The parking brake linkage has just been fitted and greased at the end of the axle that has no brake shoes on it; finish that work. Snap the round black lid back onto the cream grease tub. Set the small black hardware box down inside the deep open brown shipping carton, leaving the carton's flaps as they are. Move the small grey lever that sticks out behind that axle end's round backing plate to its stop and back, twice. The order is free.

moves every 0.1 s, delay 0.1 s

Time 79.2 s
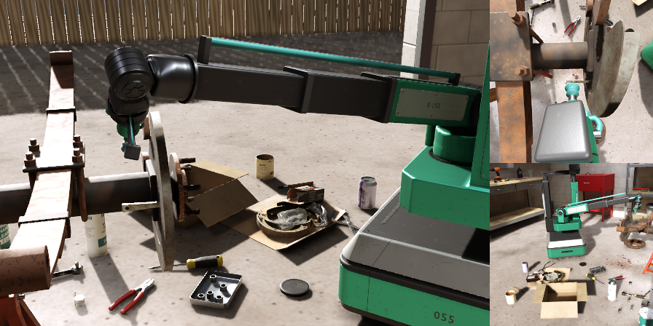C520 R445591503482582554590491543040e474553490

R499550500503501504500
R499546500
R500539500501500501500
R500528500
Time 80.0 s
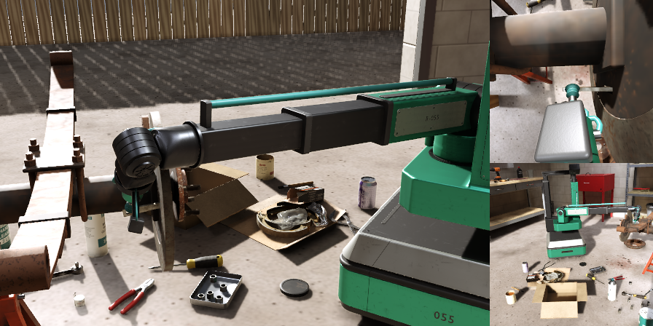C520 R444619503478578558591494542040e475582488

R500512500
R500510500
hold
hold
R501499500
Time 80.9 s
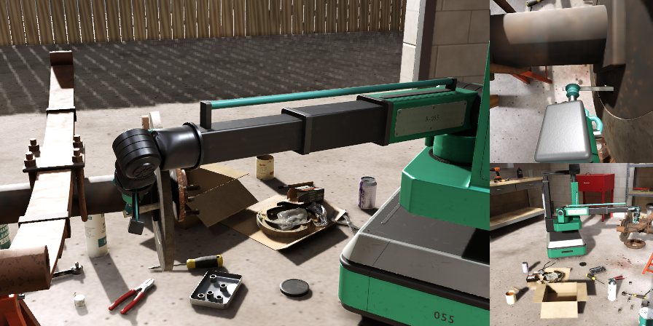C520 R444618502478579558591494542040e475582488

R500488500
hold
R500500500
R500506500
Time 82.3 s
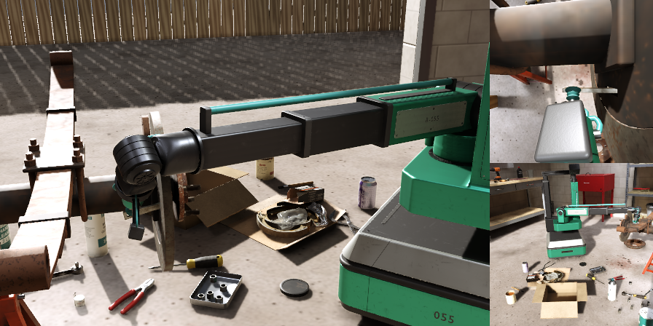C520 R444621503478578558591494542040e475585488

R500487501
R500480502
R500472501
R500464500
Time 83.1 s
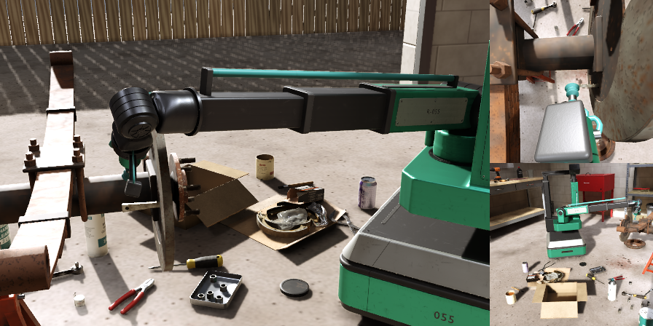C520 R444599503478579558591494542040e475564488

R505445506
R510448512
R519457523498497498500
R527469532496493496500
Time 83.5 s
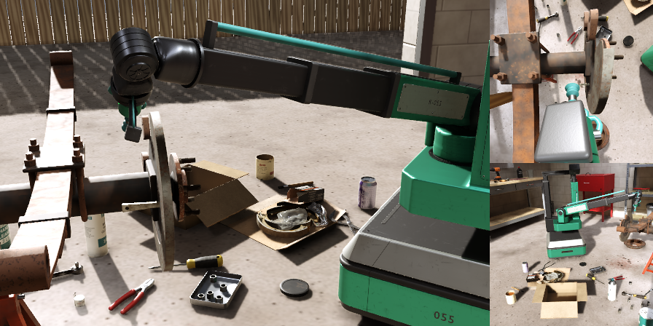C520 R447573506478579557590494542040e479540493

R533482539495491495500
R534493541495491495500
R535499544495491495500
R535504543495491495500
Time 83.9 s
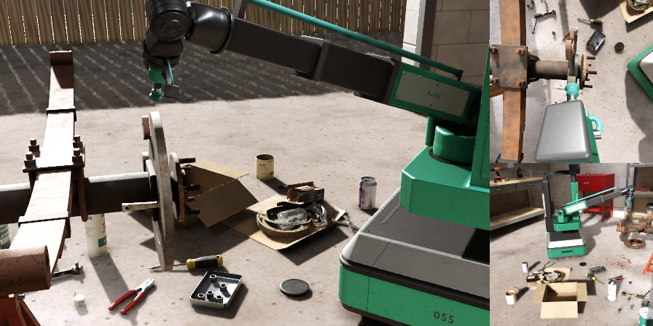C520 R459567520477584550585492553040e490534508

R534512544495491494500
R531520541495491494500
R526528538495491495500
R522536535495491495500
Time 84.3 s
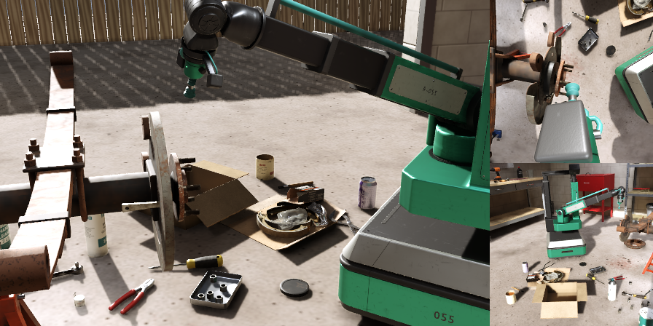C520 R474573540478589539575490565040e507539534

R518543532495491495500
R516545530496492495500
R515546529496492495500
R515546529495492495500
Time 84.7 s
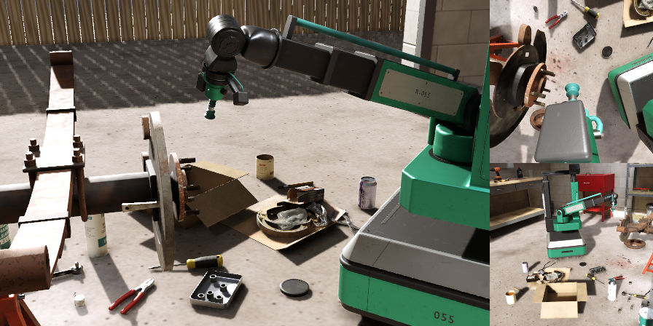C520 R481588552480593531567489574040e512551546

R515546530495491495500
R515545529495491496500
R516546528495492495500
R516545528495492495500
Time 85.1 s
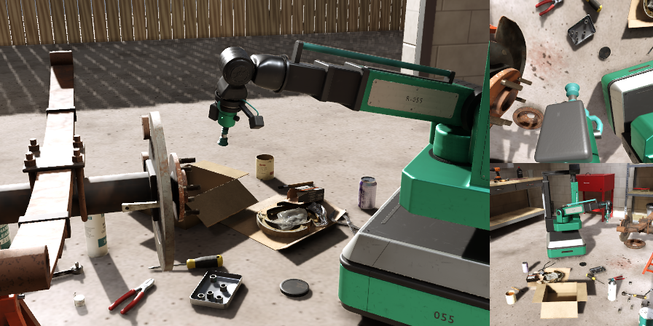C520 R487607564483596523556491582040e518566560

R517546528495492495500
R518545527495491495500
R519546526496491495500
R519545526496492496500
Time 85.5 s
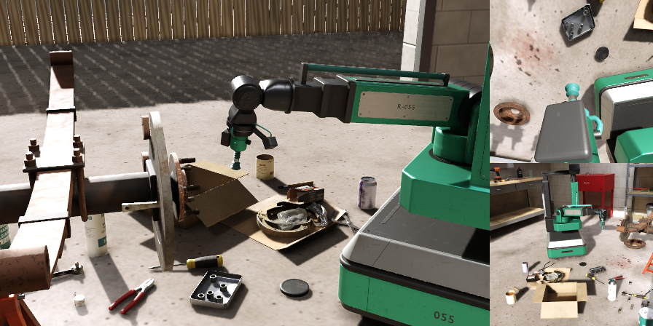C520 R494627575488598514545493589040e524581574

R521546526495492495500
R521544525495491495500
R523546524495491495500
R523545523495492495500
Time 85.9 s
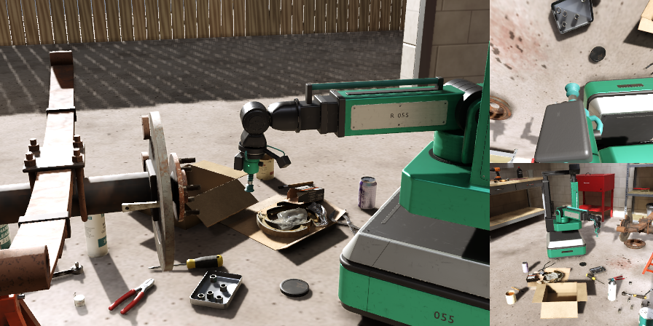C520 R504648588494600505532497595040e532600589

R524544523496492495500
R524544522496492495500
R525545522495492495500
R526546522495491495500
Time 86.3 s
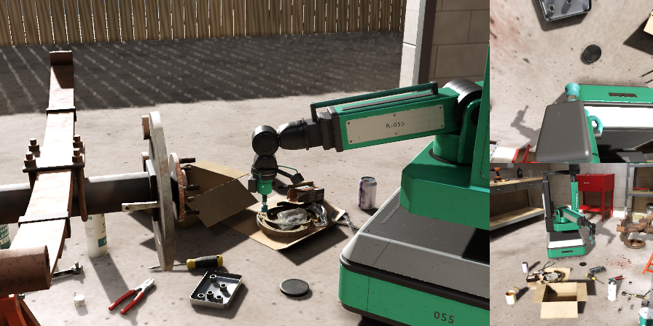C520 R512664596500600499522501598040e537611596

R528545521496491495500
R528544520496492496500
R529545520495492496500
R528543519495492495500
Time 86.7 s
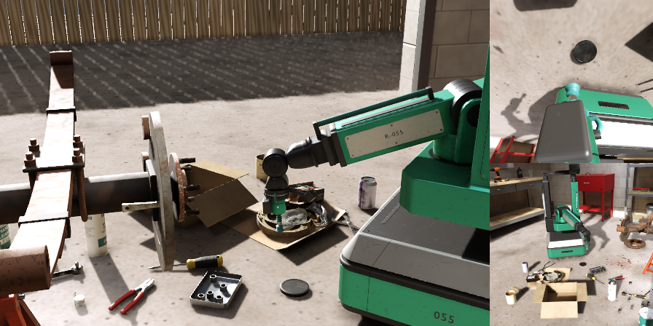C520 R525686606508599492509508599040e545631608

R524536516497493495500
R519529513497494496500
R513520509498496498500
R507512505499498499500
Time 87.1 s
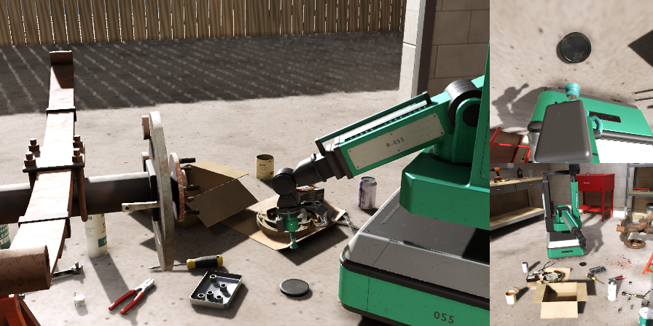C520 R534699611515598488500512599040e548640613

R504506502500499499500
R502504501500499499500
R501501501
hold
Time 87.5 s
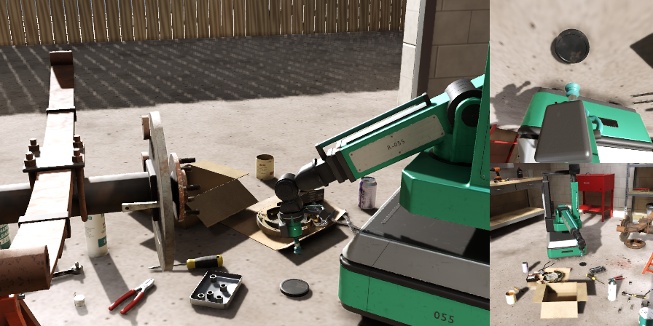C520 R536703613516598487498514599040e549643615

hold
R500500500
R500501500
R500506500e500506500
R500513500e500513500
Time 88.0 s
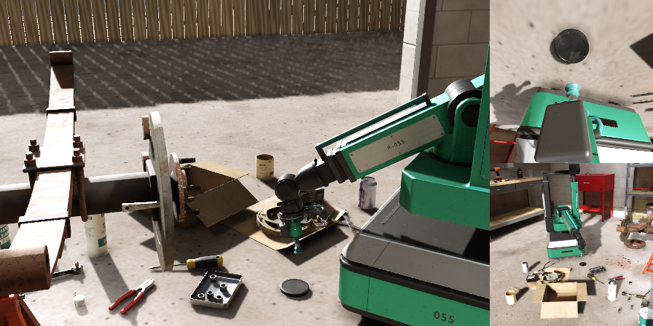C520 R536703613516598487498513599040e549643615

R500520500e500520500
R500521500e500521500
R500518500e500519500
R500510500
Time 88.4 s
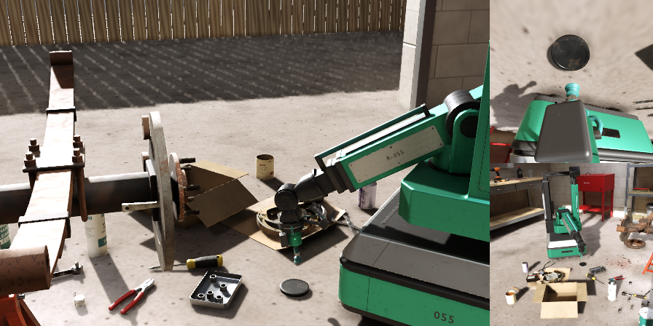C520 R536711613516598487498513599040e549651615

hold
hold
hold
hold
R500501500
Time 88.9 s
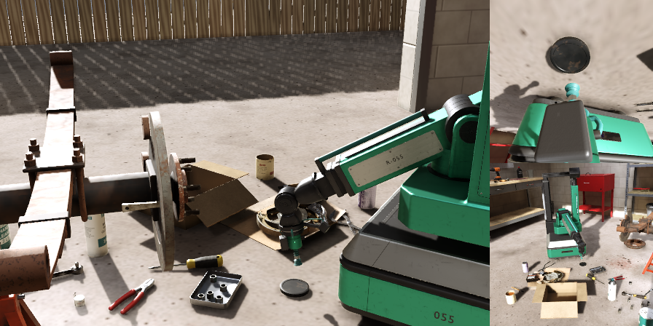C520 R536713613516598487498513599040e549653615

R499503500499497501500
R498506500498493501500
R496509500497489501500
R496512500496485501500
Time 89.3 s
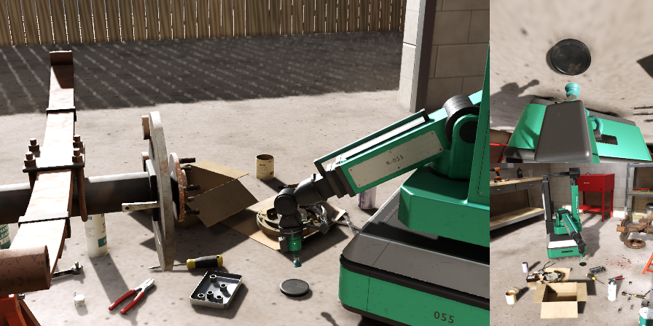C520 R535715613517598486489516598040e548655615

R495514500495483502500
R495514500495483502500
R496514500495483502500
R497514500496484502460
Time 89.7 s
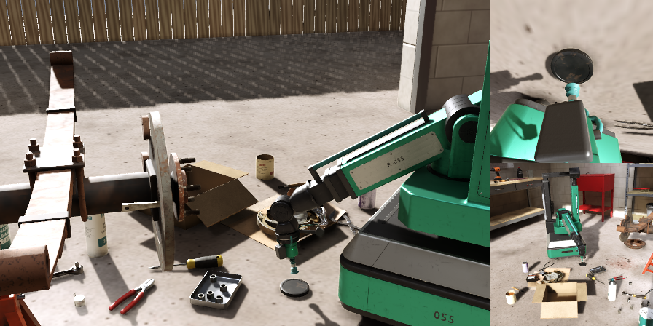C520 R534720613518597484468521592040e546660616

R497515500496486502500
R497516500497489501500
R497515500
R498513500500498500500
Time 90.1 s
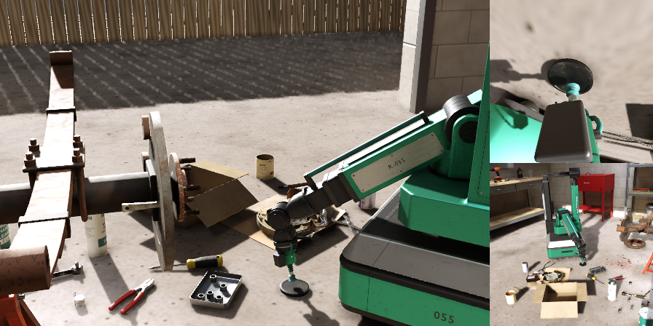C520 R532727613519597482452525584000e544665617

R500511500
R500508500
hold
hold
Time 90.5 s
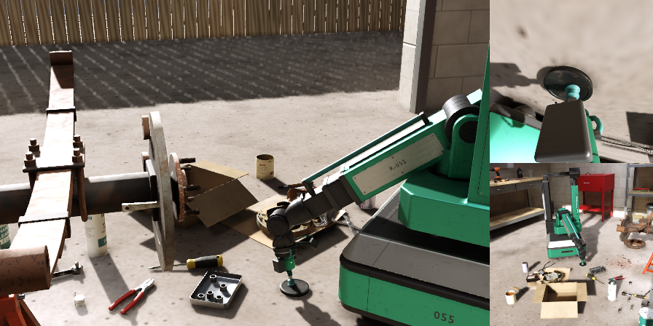C520 R532730613519597482451525583000e543669617

hold
R498501502501500501500
R497501503
R496501504502500502500
R495502504502500503500
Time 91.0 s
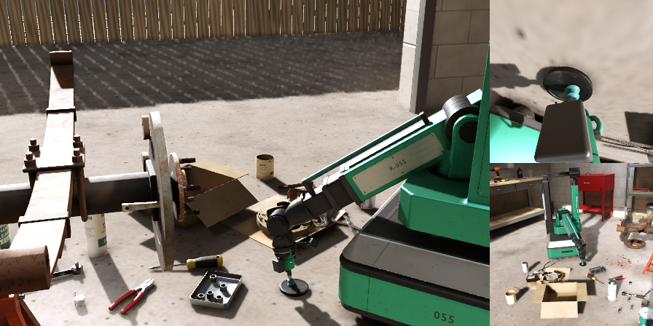C520 R531730614518597483450523584000e543669617

R495502504502501503500
R496502504502501502500
R497502503
hold
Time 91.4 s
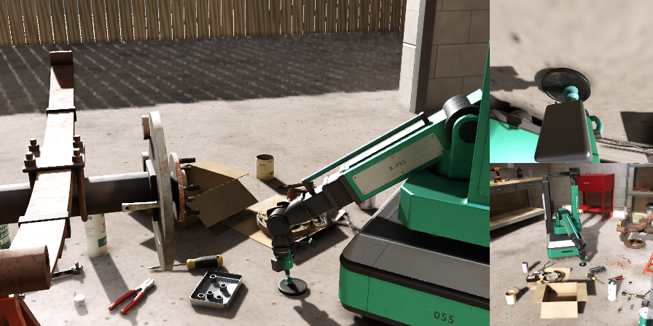C520 R530731615514598486450519585000e543669617

R499502500
hold
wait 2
R497502504502500502540
R494502507503500503500
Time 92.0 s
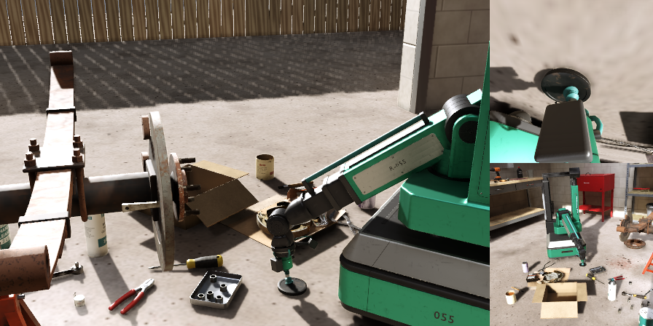C520 R529731616513598487450518585000e543669617

R491502509504500504500
R488501511505500505500
R486501513506500506500
R486502514506500506500
